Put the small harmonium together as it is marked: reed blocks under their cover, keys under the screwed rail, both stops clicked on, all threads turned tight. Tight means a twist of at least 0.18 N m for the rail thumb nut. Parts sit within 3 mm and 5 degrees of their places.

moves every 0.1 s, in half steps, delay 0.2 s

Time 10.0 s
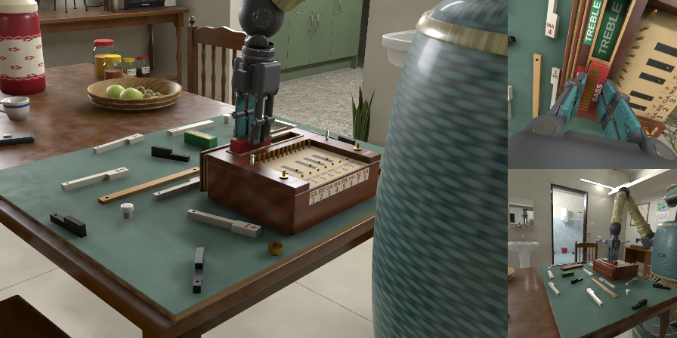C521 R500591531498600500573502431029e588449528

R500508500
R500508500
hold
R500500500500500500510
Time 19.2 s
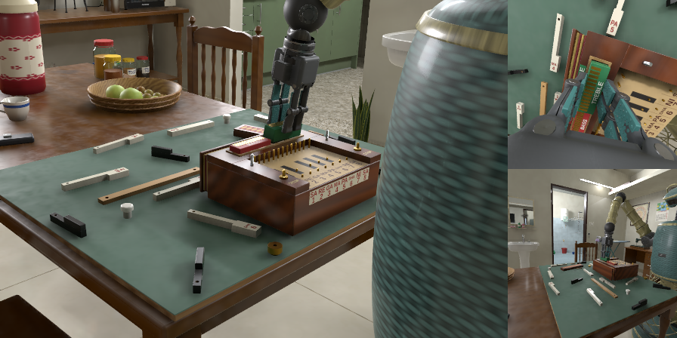C521 R518589548488599506572513432029e614452536

R498508499499500494500
R499506502495500492500
R497508501495500490500
R494510501495500490500
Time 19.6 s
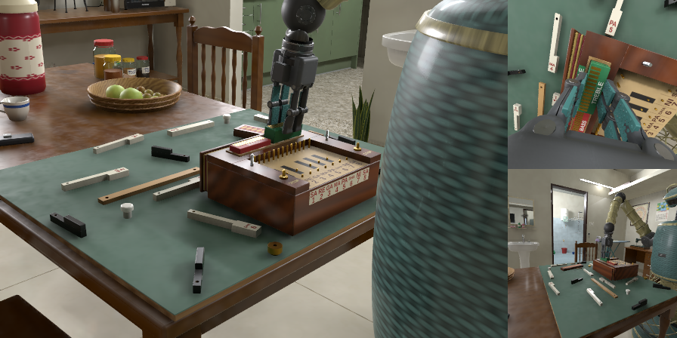C521 R517590548490599505572511432029e613453537

R494508501496500488500
R496506500497500491500
R497506501
R500508500
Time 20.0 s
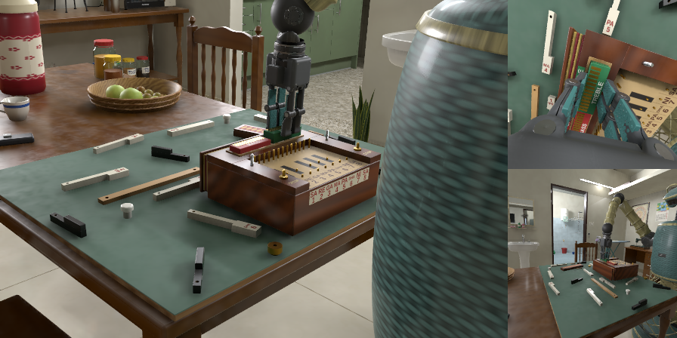C521 R517592548499600501573501432029e608455540

R501510498
R499508497
hold
R500500500500500500510
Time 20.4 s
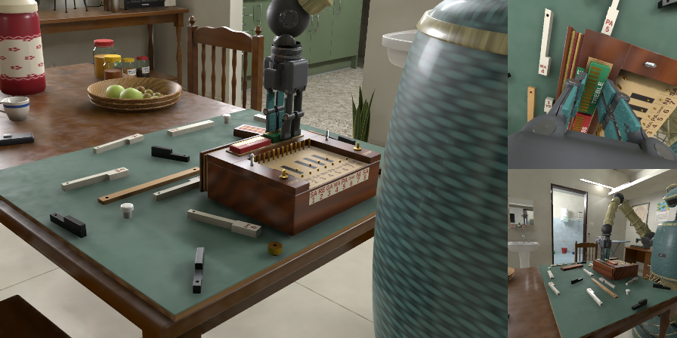C521 R516593549501600500573499432029e606456541

hold
hold
hold
hold
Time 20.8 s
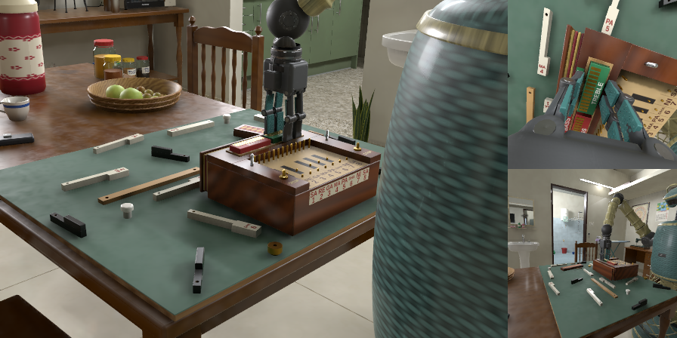C521 R516594549501600500573499432039e606456541

hold
R498484499
R500470504500498500500
R500462526500488500500
R499468554500476500530
R495488582500456500500
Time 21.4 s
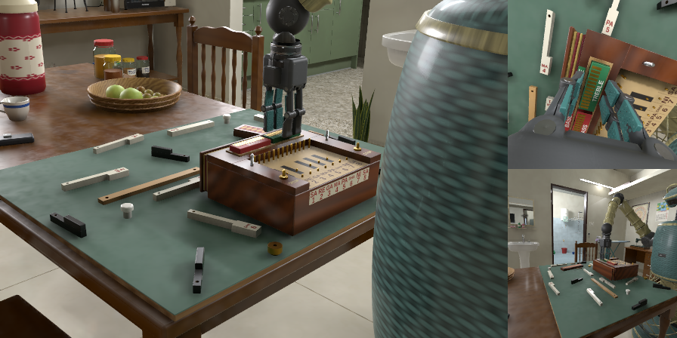C521 R516591549501600500573499432039e608456540

R494508598500436500500
R495518604501426498500
R496520607501422498500
R493518603502422501500
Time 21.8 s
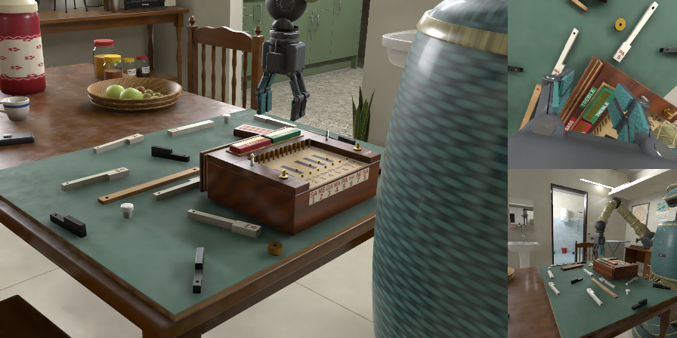C521 R515588565501600500591499458069e616465550

R493518603502420501500
R495518601502422501500
R493520603502422501500
R493520603502422501500
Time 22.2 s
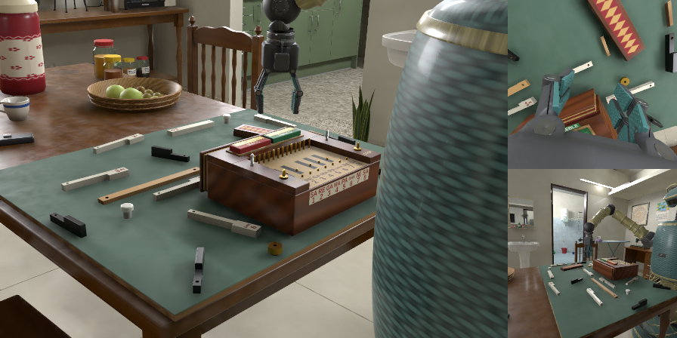C521 R515592587501600500599499516069e620481563

R493524600503422499500
R494534587503432499500
R493542569502444501500
R495540542502464501500
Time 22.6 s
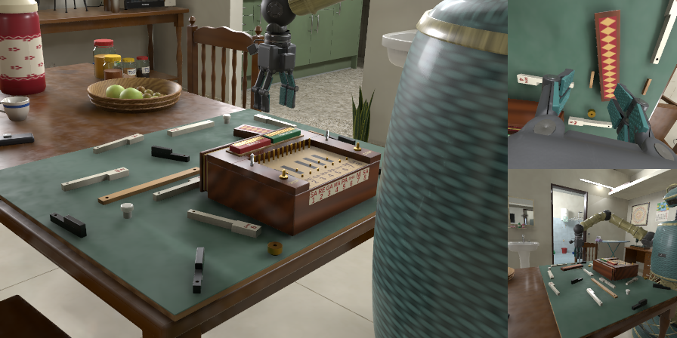C521 R514597610500600499574500567069e619495571

R496530517502482501500
R496514502
hold
hold
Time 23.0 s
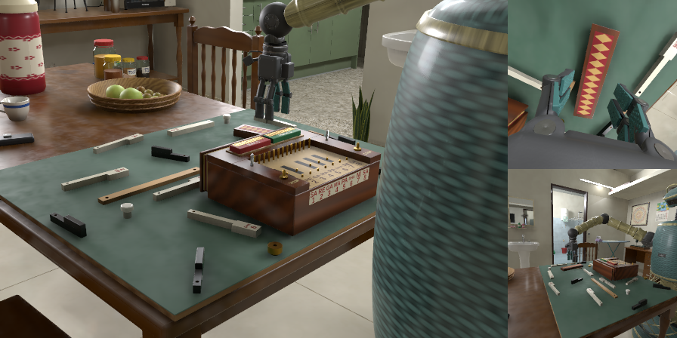C521 R513604620500600499553501585069e616504575

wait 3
R499498497
hold
hold
R501498498
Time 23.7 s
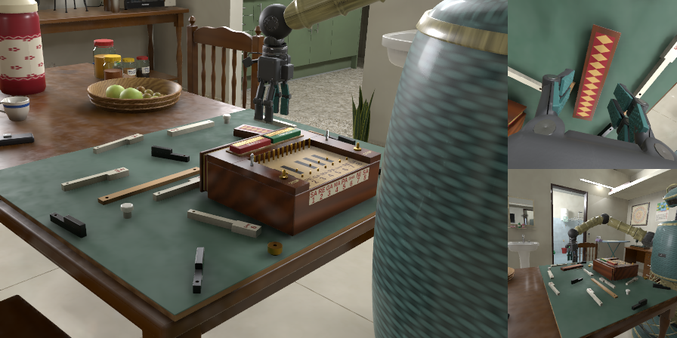C521 R513605620500600500552500586070e616504575

hold
R501500498
R499508497500498500500
R501518498501496498500
R504534498499496497500
R504546498498496499500
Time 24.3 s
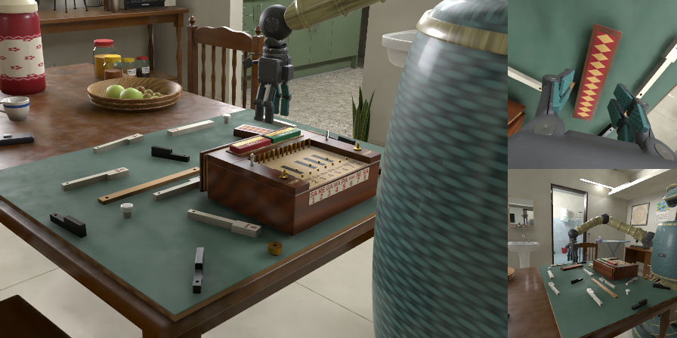C521 R513606620500600500551500586069e616504575

R501548498
R501540498
R501524498
R501512498
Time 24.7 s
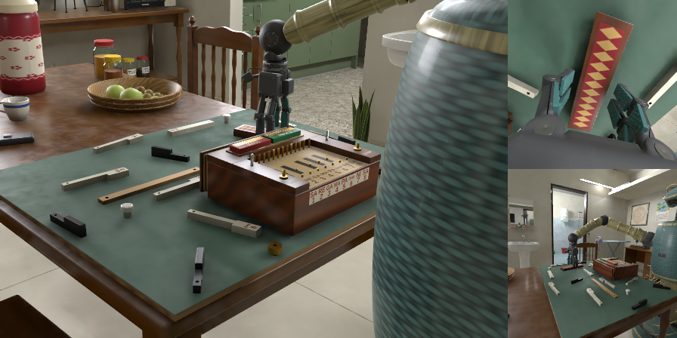C521 R514616620501600499549500587070e614508577

R498506499
R498502499
hold
R501498498500500500475
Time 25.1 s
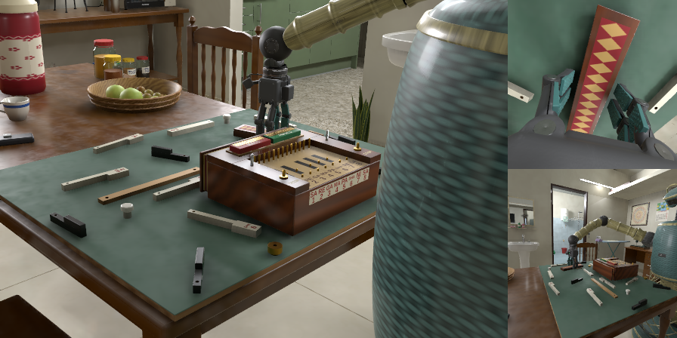C521 R514619619501600499549500587070e613509577

hold
hold
hold
hold
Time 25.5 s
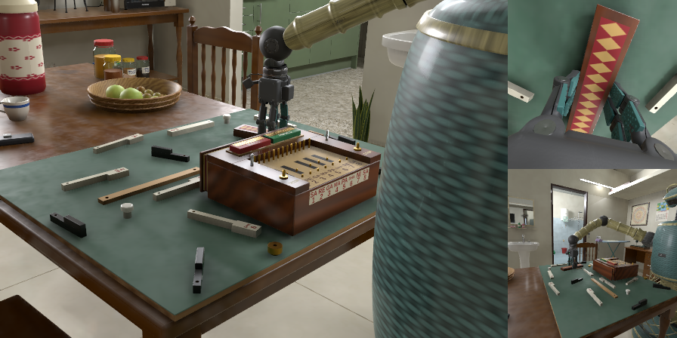C521 R514619619501600499549501587051e614509577

hold
R498486499502500501504
R498470499502498501500
R499446494500494500500e506474490
R500426486500486500500
R497412460501472498500
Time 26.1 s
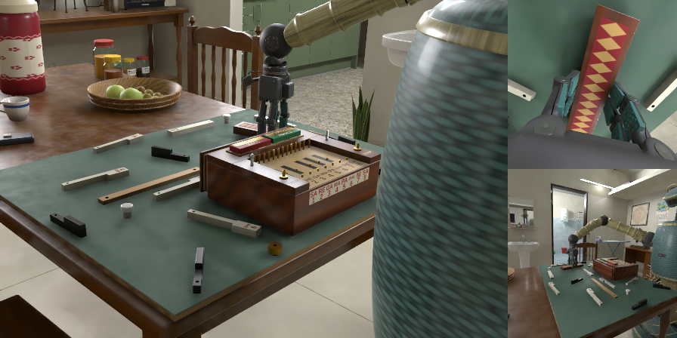C521 R514616620500600500548500588051e615508577

R496412433501462498500
R493430407498454499500
R492452390498450499500
R490466382498448499500
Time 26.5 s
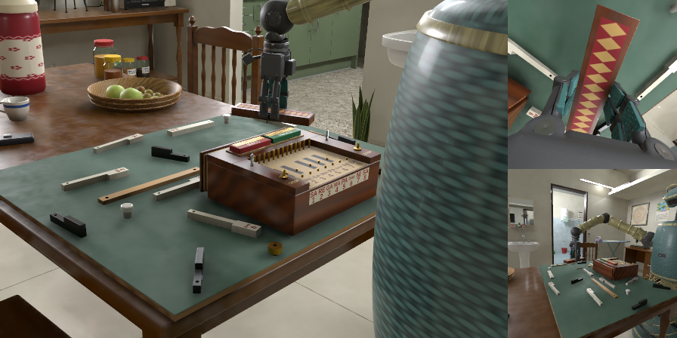C521 R513599612500600500531500595051e620500573

R490472379498448499500
R491470378498448499500
R492472379498448499500
R492472379498448499500
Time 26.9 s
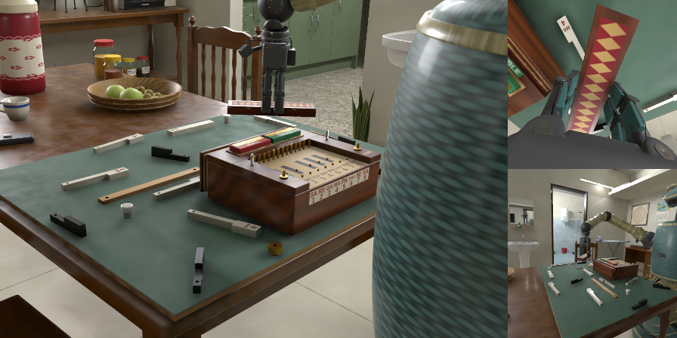C521 R511590588500600500494500600051e624495570

R491474378498448499500
R491476378497448501500
R490484382497450501500
R492506402498456499500
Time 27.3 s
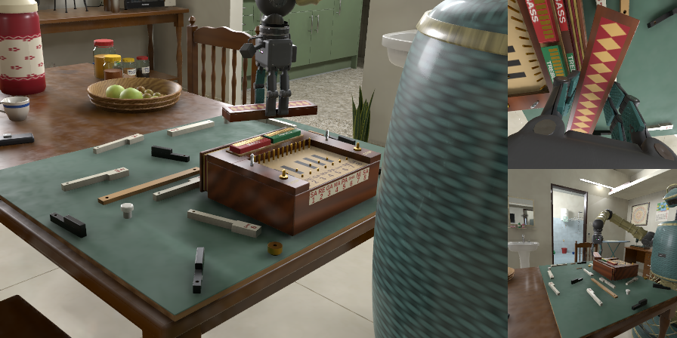C521 R510585562500600501457500590051e624491568

R493526429498466499500
R497532460496478500500
R500528486
R499516497500498500500
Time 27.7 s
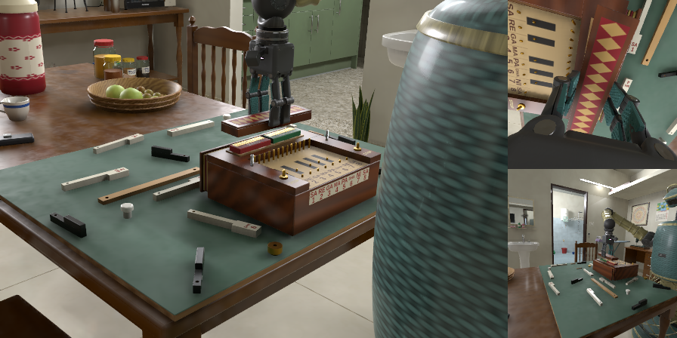C521 R508585542501600500430500572051e619488567

hold
R499498497500500500500
hold
hold
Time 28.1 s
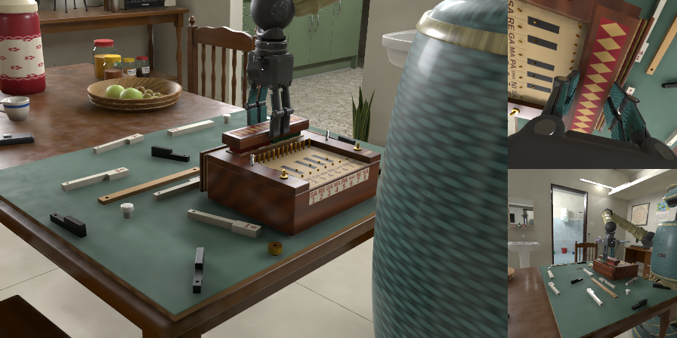C521 R508589540501600500427501569051e617490568

R499504502501500498500
R499508502
R499510502501500498500
R500508500
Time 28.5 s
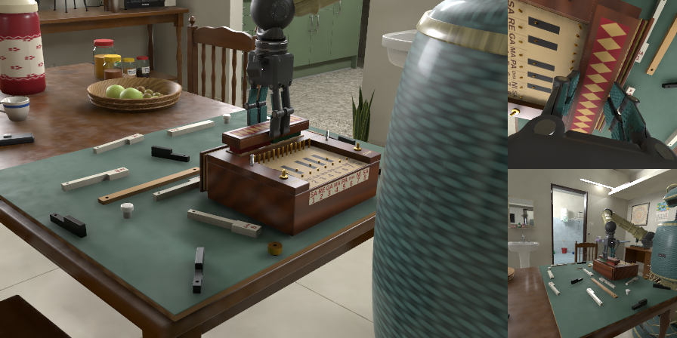C521 R508589540501600499427501569051e617490568

R500508500
R498508499
R498510499
R500510500
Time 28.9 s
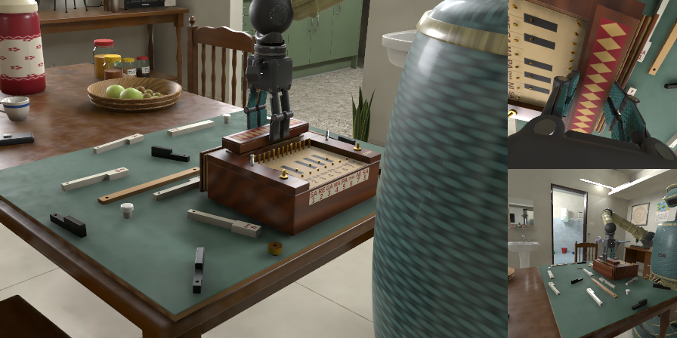C521 R508591540502600500427501569051e616490568

R501508498
R501506498
R498504499
hold
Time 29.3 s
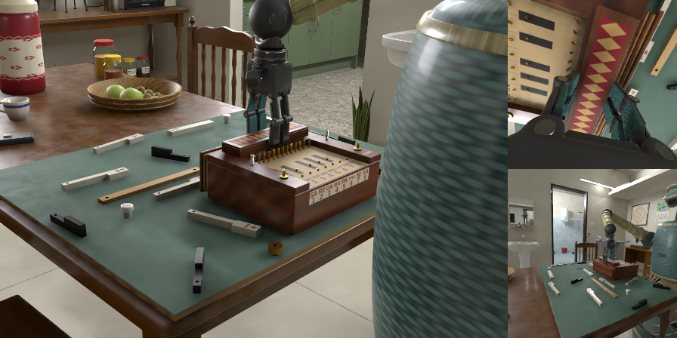C521 R508593540502600500427501569051e615491569

hold
R500500500500500500500
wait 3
R498500499500500500510
hold
